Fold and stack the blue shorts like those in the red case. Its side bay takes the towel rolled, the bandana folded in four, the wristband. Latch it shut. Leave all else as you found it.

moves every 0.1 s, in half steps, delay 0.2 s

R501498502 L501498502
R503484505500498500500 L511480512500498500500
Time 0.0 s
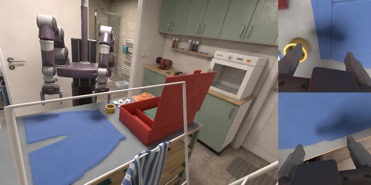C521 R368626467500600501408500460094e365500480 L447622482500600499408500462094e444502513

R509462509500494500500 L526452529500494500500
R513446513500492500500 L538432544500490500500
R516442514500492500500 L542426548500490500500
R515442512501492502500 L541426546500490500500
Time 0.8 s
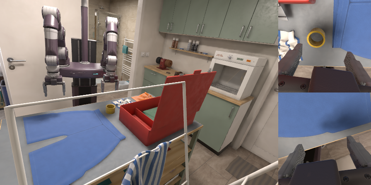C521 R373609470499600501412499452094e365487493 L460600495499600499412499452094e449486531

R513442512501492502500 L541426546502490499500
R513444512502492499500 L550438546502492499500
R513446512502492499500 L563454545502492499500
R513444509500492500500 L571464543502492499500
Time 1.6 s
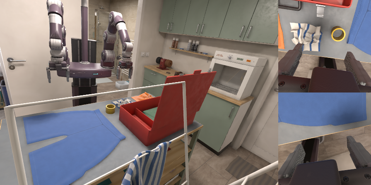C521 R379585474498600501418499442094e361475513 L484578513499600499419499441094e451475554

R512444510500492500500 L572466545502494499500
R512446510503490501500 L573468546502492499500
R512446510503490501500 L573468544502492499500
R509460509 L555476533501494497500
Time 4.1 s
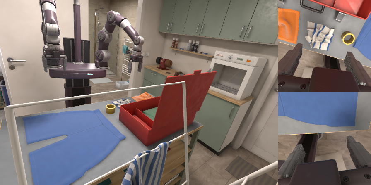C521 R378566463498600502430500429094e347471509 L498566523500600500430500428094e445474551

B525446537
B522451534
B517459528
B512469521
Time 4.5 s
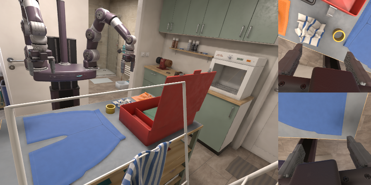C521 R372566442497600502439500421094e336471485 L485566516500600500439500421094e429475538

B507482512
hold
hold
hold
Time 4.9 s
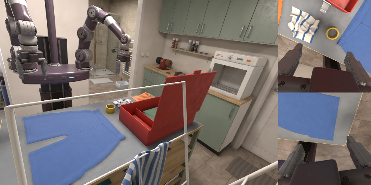C521 R369567430497600502444500417094e331471471 L477566511500600500444500417094e421474530

hold
hold
hold
R497506499 L497504499
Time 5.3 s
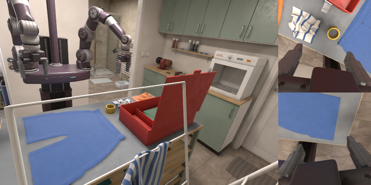C521 R371566432497600502444500417094e331471471 L479566513500600499444499417094e421475530

R499518503e500518500 L499518503e500518500
R499534503e500536500 L499534503e500536500
R498546501e500546500 L498548501e500546500
R497550499e503544496 L497550499e504546498
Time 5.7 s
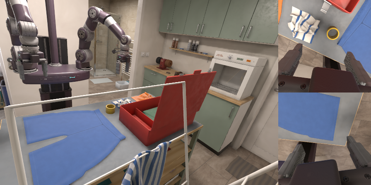C521 R370568431497600502444500417094e331472471 L478568512500600500444500417094e421476530

R497546499e502542499 L497546499e502544499
R498540501e500542500 L498538501e500542500
R498538501e498542501 L498536501e498540501
R498534501e497542504 L498534501e498540501
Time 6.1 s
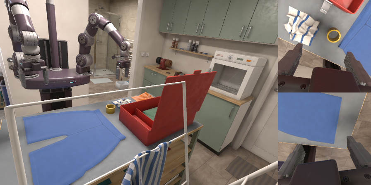C521 R370579431497600502444500417094e332481470 L478579512500600500444500417094e422486530

R498524501e494538505 L498524501e495536503
L498510501
hold
hold
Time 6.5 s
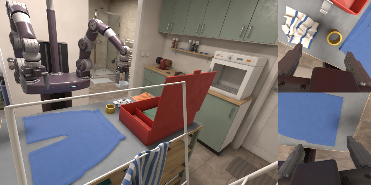C521 R370586431497600502444500417094e331490471 L478586512500600500444500417094e421494530

hold
hold
R509504482498502496500 L488502481499502498500
R521508462495504494500 L480504461498506496500
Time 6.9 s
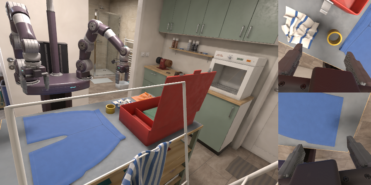C521 R370586431497600502444500417094e331491471 L478586512500600500444500417094e421494530

R528512450494506492500 L478506446498508496500
R531514446494506492500 L476508443496506497500
R536514442491508491500 L474512439496508497500
R537516441490508489500 L475514437496508497500
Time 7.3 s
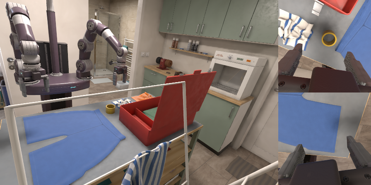C521 R375588423501600499441500419094e334492467 L474588503502600499441500419094e419494528

R538520438489508488500 L477516433496508496500
R541522435489508488500 L480520429496510496500
R543524429489508488500 L484522428494510496500
R545526428489508488500 L486524428494510496500
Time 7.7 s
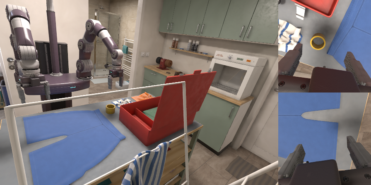C521 R383592410508599492437499423094e341495459 L469591489505600496436500423094e419495524

R546528427488510486500 L494528429495510494500
R548530427488510486500 L501530430495512494500
R548532427488510486500 L511532432493512495500
R548534427487508487492 L518534433494510496491
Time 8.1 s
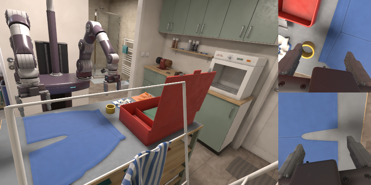C521 R393599394516598485432500427094e348501448 L467597474508599493431501428094e421498516

R549538428487508488500 L523538435494506496500
R549540428487506488486 L528540436493504495488
R547542429487504488500 L529544438493504495500
R547544429487504488493 L530548440496504496493
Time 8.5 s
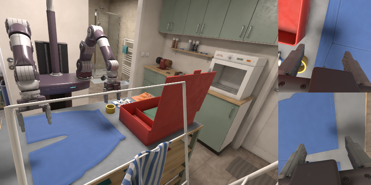C521 R403607378522594476427500431078e355510438 L471605459510599489426500432077e427504506

R546544432488506490500 L531550442496504496500
R546546436488506490493 L531552442494504496494
R544548440488504490500 L533552445494504496500
R541548444488504490495 L535552449496504496494
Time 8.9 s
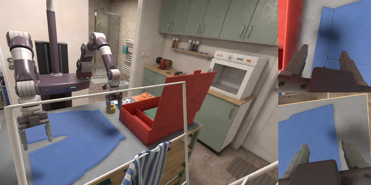C521 R413617363528591468425500434064e362523428 L477616446512598486424500435064e434514496

R539546444491504491500 L534552452495504494500
R538544447491504491495 L533552454496502496495
R534542452491504491500 L532550457496502496500
R532542457490502494495 L532548461496504496496
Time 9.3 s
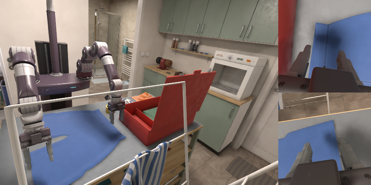C521 R422627350532587462423500436054e367538421 L484627435514598483423500437053e440527487

R531538460492502493500 L530544467
R528532466492502493500 L529538472496502497500
R513520482 L517524485
L506506495496500497500
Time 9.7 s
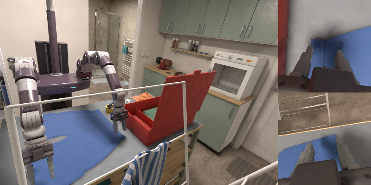C521 R429637341535583457422500438050e370556416 L491637426515597481421500438049e444540481

R499496503
hold
hold
hold
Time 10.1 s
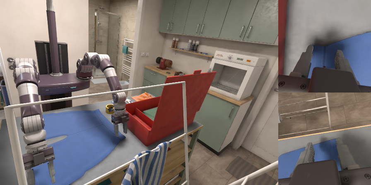C521 R430638339535582455422500438050e371562416 L492639425516597480421500438049e446544480

L501500502
L502498504
hold
hold
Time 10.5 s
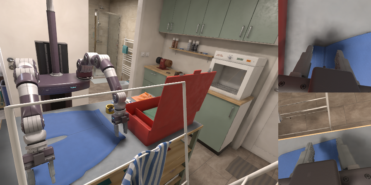C521 R430639339535582455422500438050e371562416 L492640425516597480421500438049e446544480

hold
R499508503 L499510503
R501520502 L499522503
R501526502 L498528501
R501526502 L498526501
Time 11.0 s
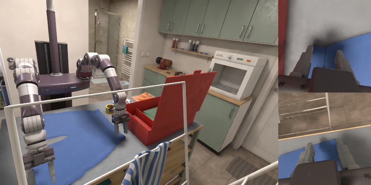C521 R430639339535582455422500438050e371563416 L493640425516597480421500438049e446545480

R499524503 L496526502
R499524503500502500500 L497524504
R499518503 L499518503
R499508503 L499510503
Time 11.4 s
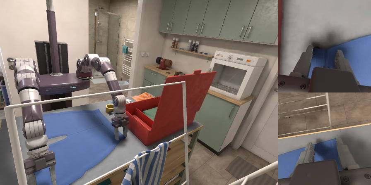C521 R431645339535582455422500438050e371569415 L493647425516597480421500438049e447549479

R499504503 L498506501
R497506504 L499506503
R497506504 L499508503
R499504503 L499512503
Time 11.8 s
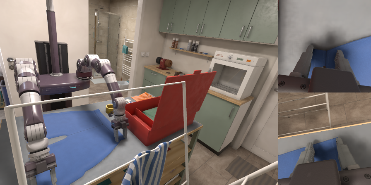C521 R431648339535582455421500439050e372573416 L493649425516597480421500438049e447552479

hold
R499502503
hold
hold
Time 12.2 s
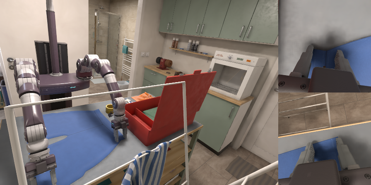C521 R431649339535582455421500439050e372574416 L493649425517597480421501438049e447552479

L499508503
L499506503
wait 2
R500502504500500500495 L496506502501500502495
R501504506500500500490 L496506500501500502490
R503504505 L493506499
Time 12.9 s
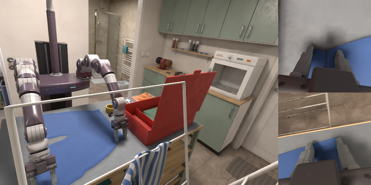C521 R431649339535582455421500439048e372575416 L493649425516597480421500438049e447552479

R503504505500500500493 L492506497498500501490
R504504507 L492506497
R502504508502500499495 L492506497498500501490
R504504507 L492506497499500503490
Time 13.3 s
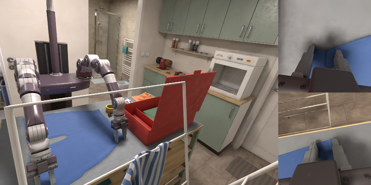C521 R432649339535582454421499439033e372575416 L492649424516597480421501438040e447552478

R504504507500500500495 L492506497501500502490
L492506497501500502492
R502504508502498499494 L492506497498500501490
R504504507 L493506499
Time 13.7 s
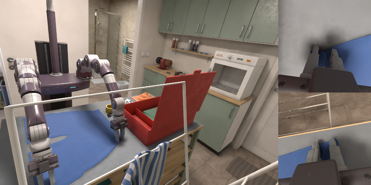C521 R433649340535582454421500439024e373574416 L491649424516597480421501439023e446552478

R503504505500500500494 L493506499499500503495
R504504507 L492506497
R502504508501500502494 L494506496500498500493
R504504507503500501494 L492506497500498500493
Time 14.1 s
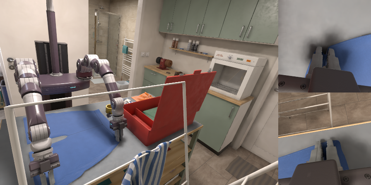C521 R434649341536581454421500439013e373574417 L490649423516597480421500439014e446552478

R503504505 L492506497500500500495
L492506497501500502495
R500504504 L495506498499500503495
hold
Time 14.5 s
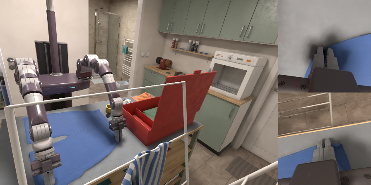C521 R434649341535582455421500439004e373575417 L489649422517597480421501438009e445552477

hold
L496506500500500500500
hold
hold
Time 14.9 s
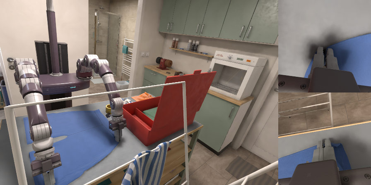C521 R434649342535582455421500439004e373575417 L489649422516597480421500438009e445552477

hold
R494490510 L495498503498500501500
R489476514 L492490506
R487460518499500498495 L491482509497500499500
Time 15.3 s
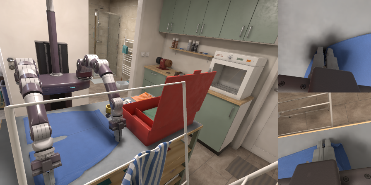C521 R434649342535582455421500439004e373575417 L489649422516597480421500438009e445552477

R481454521 L490476512
R479450524 L488472513499500498500
R477452525501500502500 L488472513499500498500
R478450527 L488470513497500499500
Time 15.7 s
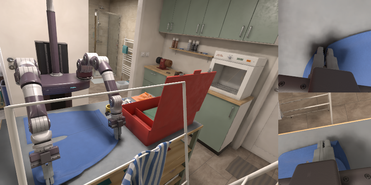C521 R432642345536581454421500439002e373560418 L488646424517596478421500438008e444547478

R478446527 L489468514497500499500
R474444529 L488468515498500496500
R471444532 L486468516498500496500
R471444532 L484466517496500497500
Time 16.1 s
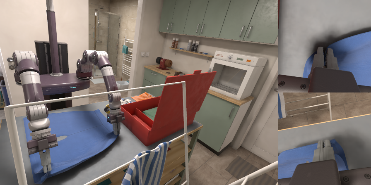C521 R427631351536582454421500438002e371545421 L485640426518596477421500438008e443540481

R471444535 L485466519
R469442536 L486466521496500497500
R469442536 L484468522
R467442537 L483468520498500496500
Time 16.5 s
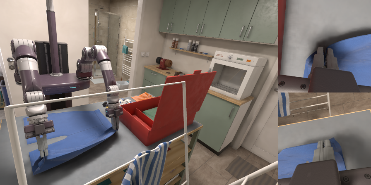C521 R421619358536582454421500439002e366531426 L482633430520595474421500438008e440532484

R468446539 L483468520498500496500
R468448539 L483470520496500497500
R467448537 L483472520496500497500
R467450537 L483472520496500497500
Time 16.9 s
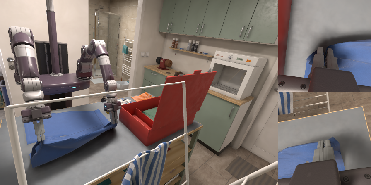C521 R414608366535582455421500439002e360518433 L479626434522593472421500438008e436524488

R469454536 L483472520496500497500
R471458535 L485474519
R471460532 L487476518499500498500
R473462531 L486478516496500497500
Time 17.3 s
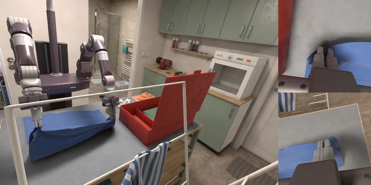C521 R408598374535582455421500439002e354508441 L476621438524592469421500438008e433518493

R474466529 L488482515
R477470525 L488484515499500498500
R479474522 L489486514499500498500
R488484515 L493490508
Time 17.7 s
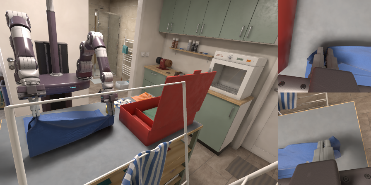C521 R402591380535582455421500439002e348502449 L473617441525591468421500438008e430513496

hold
hold
hold
hold
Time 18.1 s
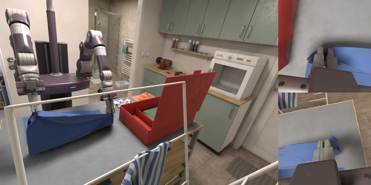C521 R400588383535582455421500439002e345499452 L472615442526591467421500438008e428511498

hold
R496496502 L497496504
L497496504
R499496503
